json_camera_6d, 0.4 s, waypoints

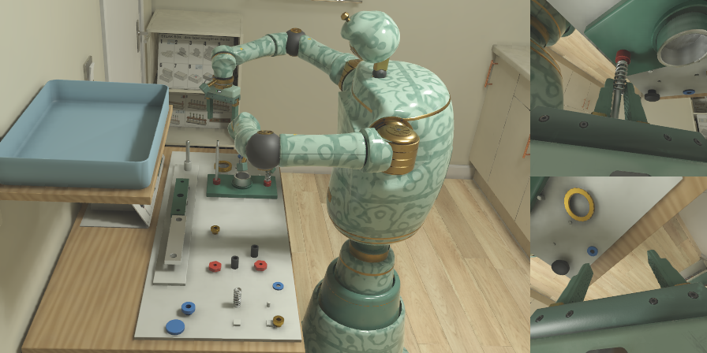R -146 -197 1977, -6 86 50, -88 -28 38, 84. L 11 -29 1812, 34 52 79, -73 -38 56, 17. Base. Camera 964, 7 -87 -50
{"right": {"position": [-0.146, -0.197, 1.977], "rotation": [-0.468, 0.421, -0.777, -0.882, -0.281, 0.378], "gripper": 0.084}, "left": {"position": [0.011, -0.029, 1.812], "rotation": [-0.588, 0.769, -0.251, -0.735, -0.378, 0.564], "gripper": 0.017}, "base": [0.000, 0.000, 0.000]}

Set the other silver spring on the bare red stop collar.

{"right": {"position": [-0.146, -0.197, 1.976], "rotation": [-0.468, 0.421, -0.777, -0.882, -0.281, 0.379], "gripper": 0.084}, "left": {"position": [0.011, -0.026, 1.813], "rotation": [-0.589, 0.768, -0.251, -0.734, -0.379, 0.564], "gripper": 0.034}, "base": [0.000, 0.000, 0.000]}
